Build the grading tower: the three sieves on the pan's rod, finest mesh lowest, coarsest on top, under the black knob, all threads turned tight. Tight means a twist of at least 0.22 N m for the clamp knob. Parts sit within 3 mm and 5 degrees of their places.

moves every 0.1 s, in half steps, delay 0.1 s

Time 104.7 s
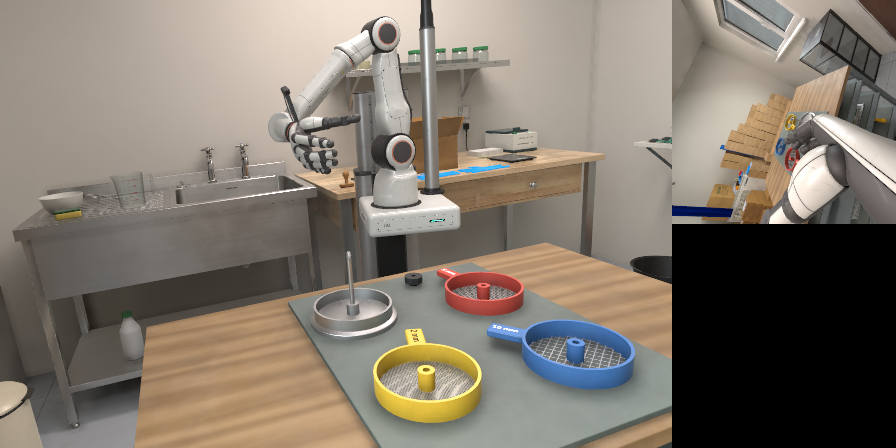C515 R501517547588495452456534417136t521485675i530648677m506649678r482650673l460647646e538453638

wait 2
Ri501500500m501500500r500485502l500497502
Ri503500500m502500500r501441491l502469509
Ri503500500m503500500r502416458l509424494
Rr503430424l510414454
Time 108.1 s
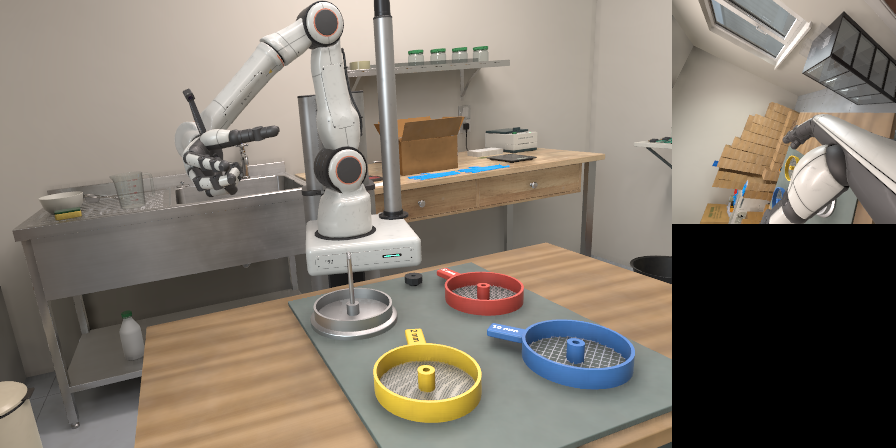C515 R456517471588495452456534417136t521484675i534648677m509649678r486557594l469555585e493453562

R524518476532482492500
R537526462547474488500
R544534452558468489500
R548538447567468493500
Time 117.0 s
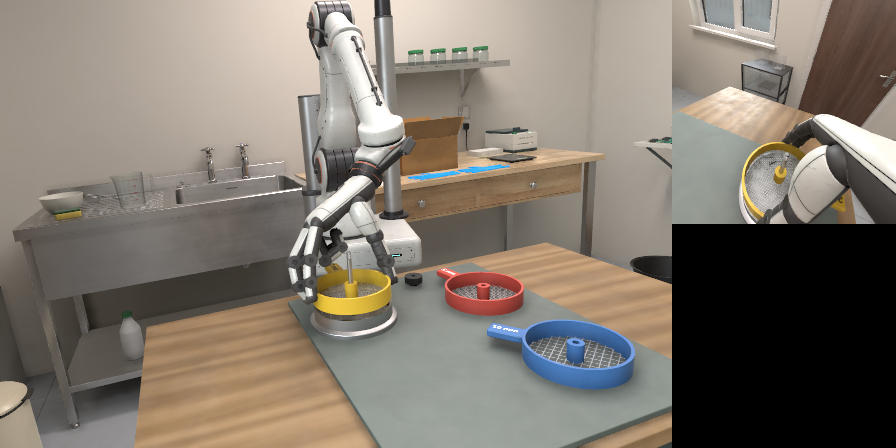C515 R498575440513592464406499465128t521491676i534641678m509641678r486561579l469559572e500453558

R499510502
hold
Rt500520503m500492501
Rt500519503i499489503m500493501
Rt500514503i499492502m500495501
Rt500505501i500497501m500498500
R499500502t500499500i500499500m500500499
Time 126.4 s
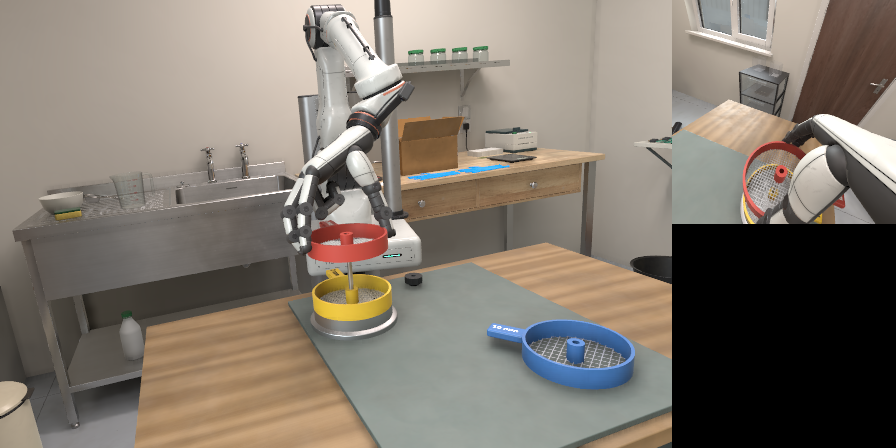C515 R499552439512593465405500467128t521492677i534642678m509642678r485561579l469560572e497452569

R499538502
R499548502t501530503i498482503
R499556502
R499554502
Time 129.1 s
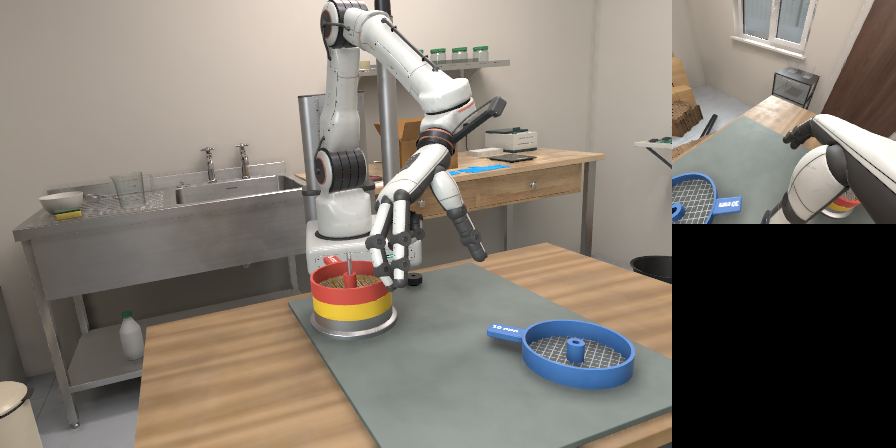C515 R535561418519592467413500451136t521484675i534649677m509649678r486557593l469555584e509456542

R591506444495486496500
R591508444497484497500
R583514447496486498500
R573524454495490496500
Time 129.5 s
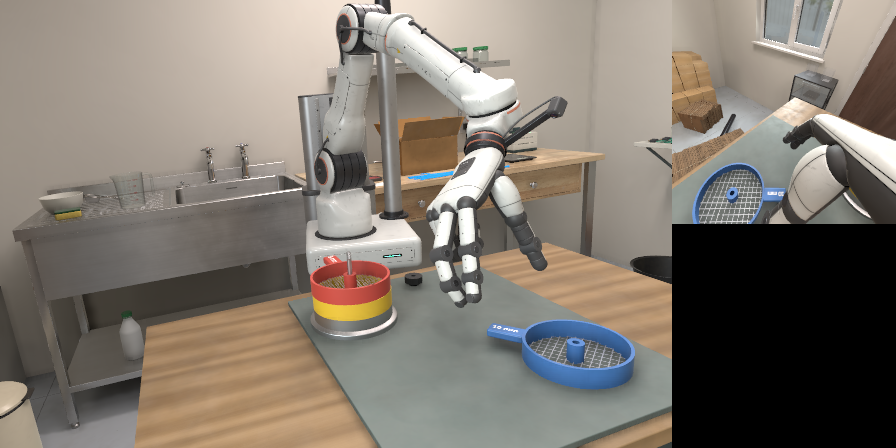C515 R556563406523592468419500442136t521484675i534649677m509649678r486557594l470555584e518461531

R558536465497494497500
R543544473496496498500
R530546483
R518538489
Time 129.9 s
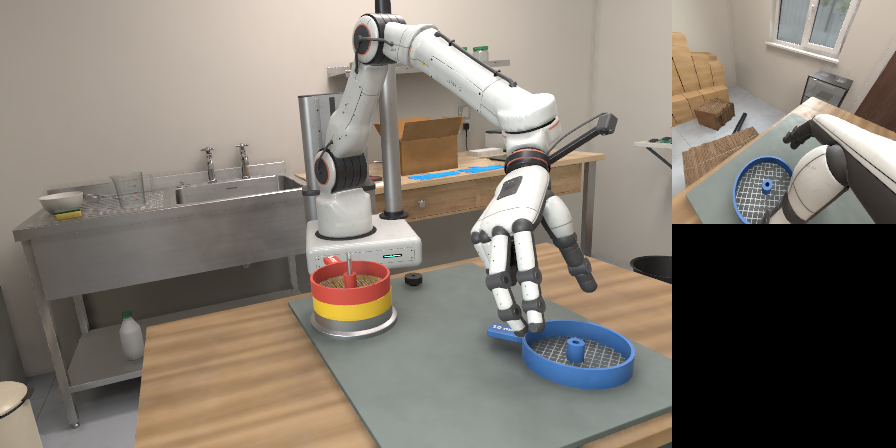C515 R570570397525591468422500438136t521484675i534649677m509649678r486557594l470555584e526469521

R509522495
hold
hold
hold
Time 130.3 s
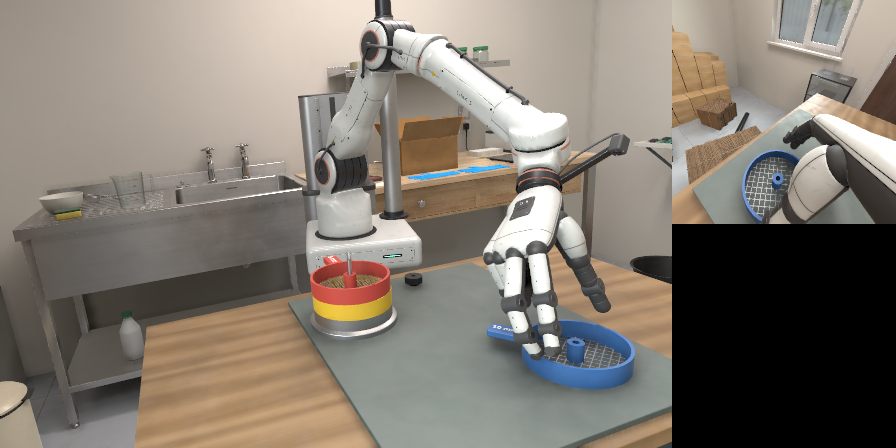C515 R573576395526591467422500438136t521484675i534649677m509649678r486557594l470555584e529472518

R497498501
hold
hold
R497496503
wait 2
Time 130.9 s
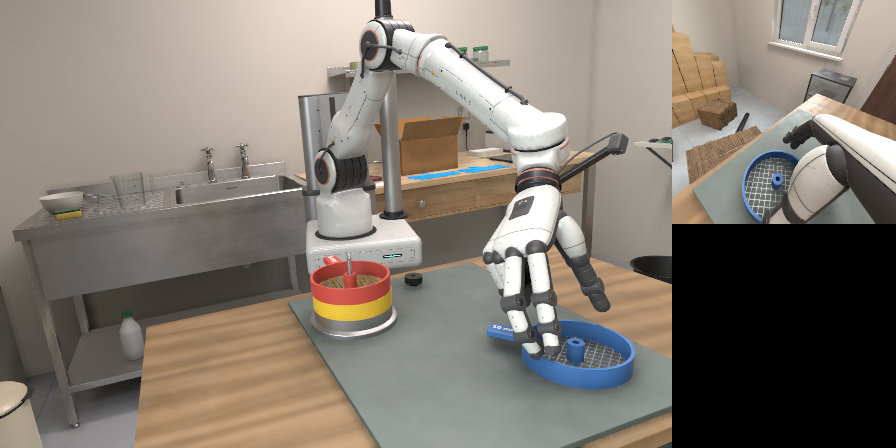C515 R572576395526591467422500438136t521484675i534649677m509649678r486557594l470555584e529471518

hold
R497516497
R498532495
R497538497
R497530501
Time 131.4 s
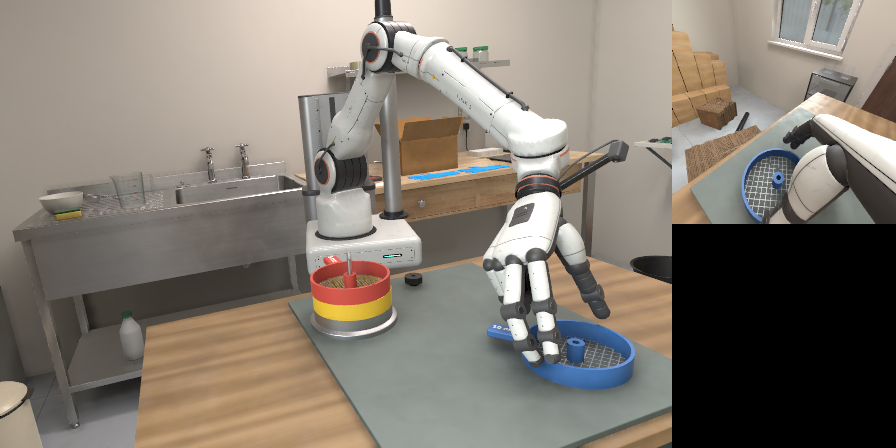C515 R572578395526591467422500438136t521484675i534649677m509649678r486557594l470555584e530473516

R497516503
hold
R499500502
hold
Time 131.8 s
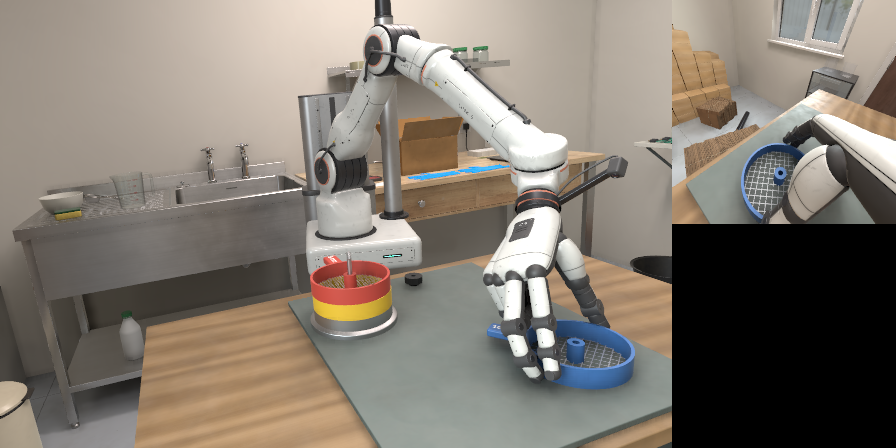C515 R572584394526591467422499438136t521484675i534649677m509649678r486557594l470555584e530474515

Rt500507502i500495501m500497500
Rt500510502i500493501m500491500
R497502501t500508501i500494501m500495500
Rt500499500i501500500m500495500
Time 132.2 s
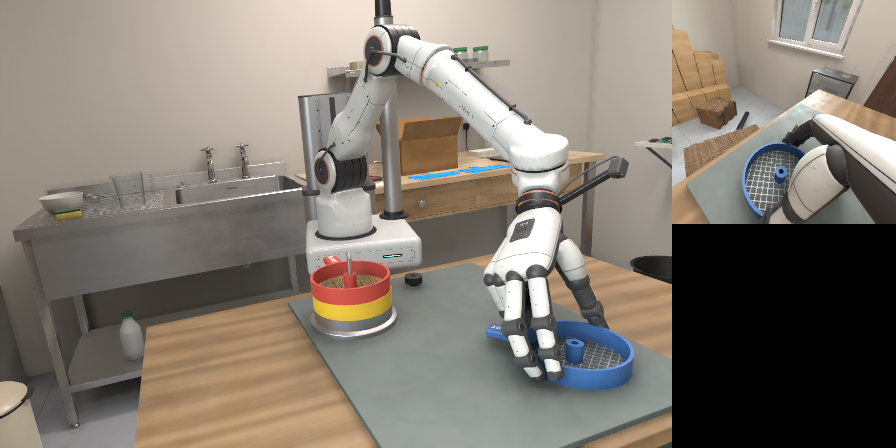C515 R572584394526591467422499438135t521489677i533644678m509647678r486557594l470555584e531475515

Rt500501500i500498500m499499500
R498500504t501517503i499491502m499492501r500500498l501501499
Rt501537504i499484503m499484501r500500496l501501497
Rt501549503i499477504m499477501r500500496l501501496
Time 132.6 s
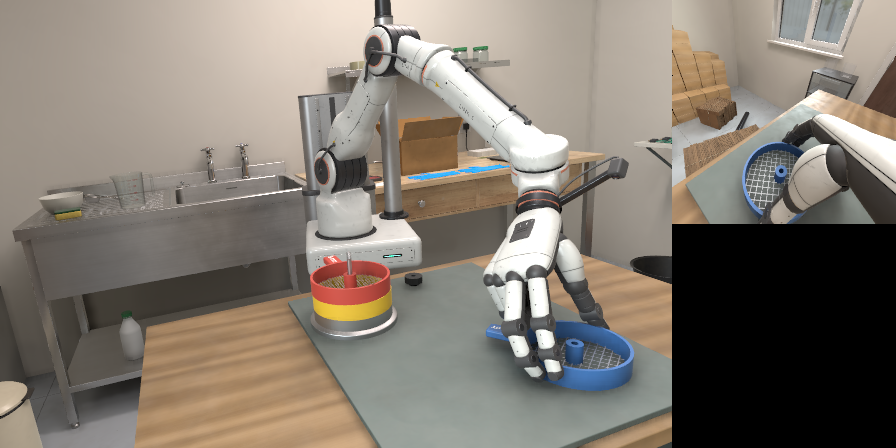C515 R572584394526591466422499438135t521488676i534643678m510645677r486557594l470555584e531475515

R496498505i499475504r500500496l501501496
R484484510501500498500i498474504m499476501r500500496l501501496
R469466519t501541501r500500496
R455440528r500501496l500501497
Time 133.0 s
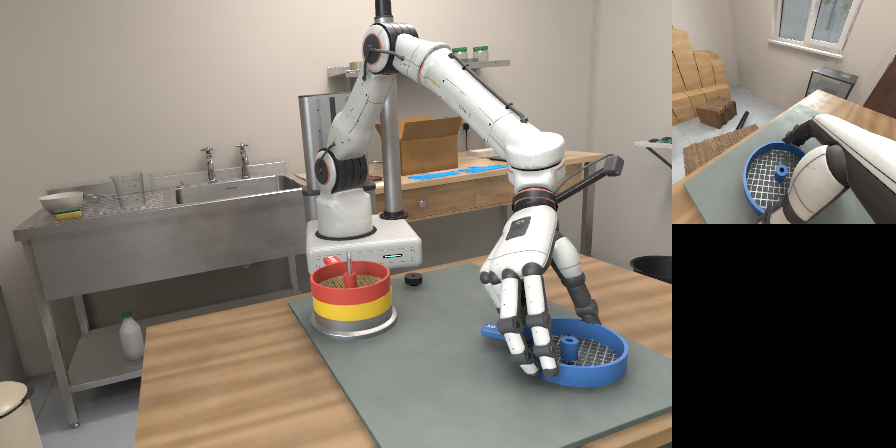C515 R571583395526591467422499438128t521495678i534644678m509645678r486557588l470557579e530473516

R443426534r500501496l500501497
R439422538
R436424539502502501500m500477500r499501496l500501497
R430430543502506501500
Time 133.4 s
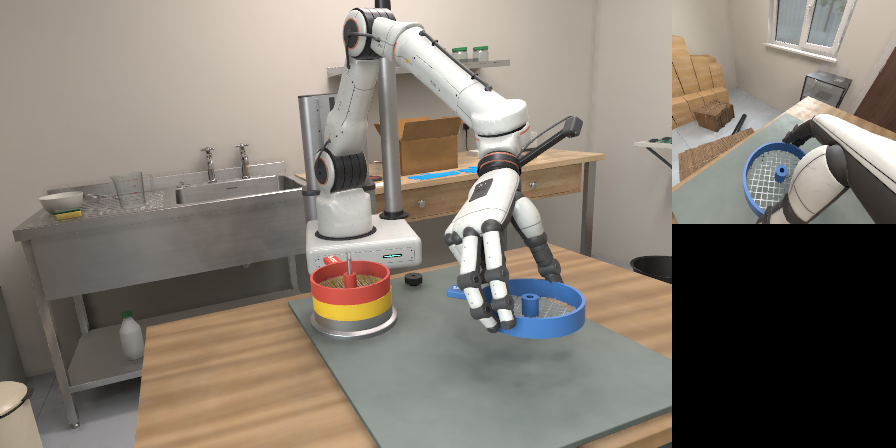C515 R558567403527590466422500438128t521495677i533644678m509644678r486558583l470558575e520464527

R426440548502512501500
R420452552502518501500t501541502r500502498l500501499
R417460553502522501500
R414470555502528501500
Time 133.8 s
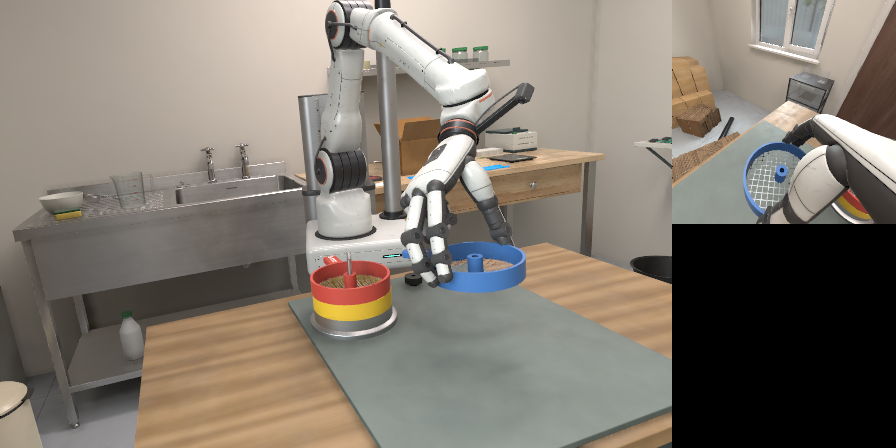C515 R542555413523590464416500446128t521495677i533644678m509644678r486559580l469559573e511457540

R411478556501532503500
R411480556499532502500
R411480556502532501500
R413480557502532501500
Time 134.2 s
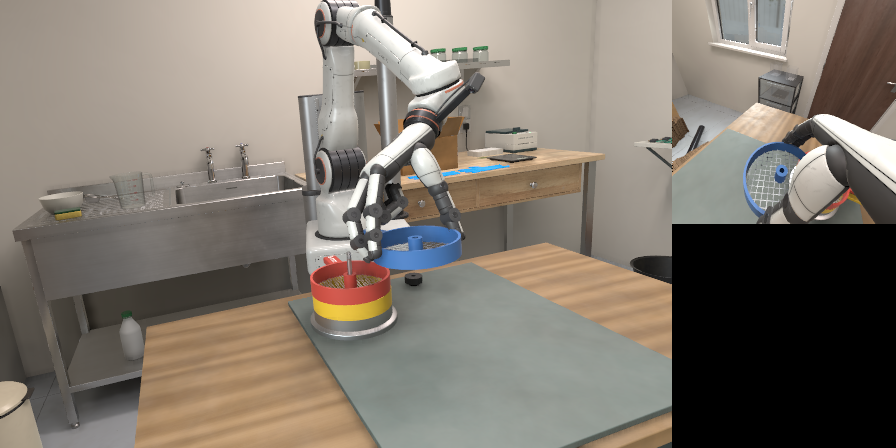C515 R525551423516590460407500463128t521494677i533643678m509644678r486560580l469560572e504453551

R414482555501532503500
R414484554501530503500
R423490549502528501500
R448508533502520501500
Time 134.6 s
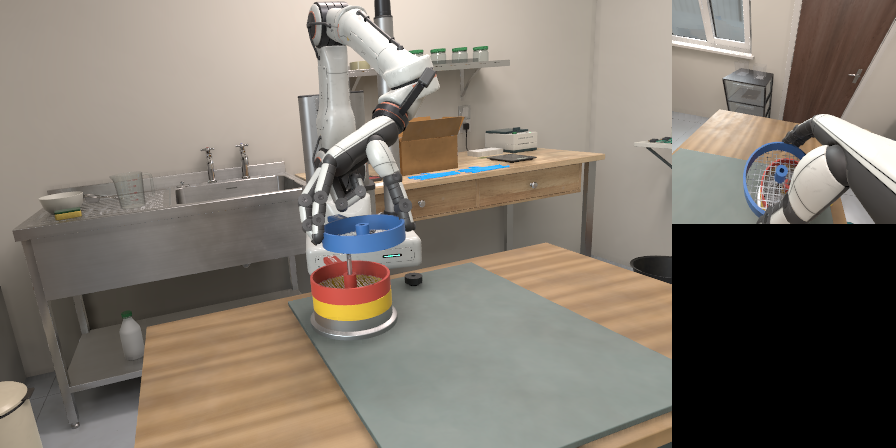C515 R506547435507590458401500485128t521494677i533643678m509644678r486560580l469560572e500452561

R473524516501510503500
R489518504501504503500
R497506503
hold
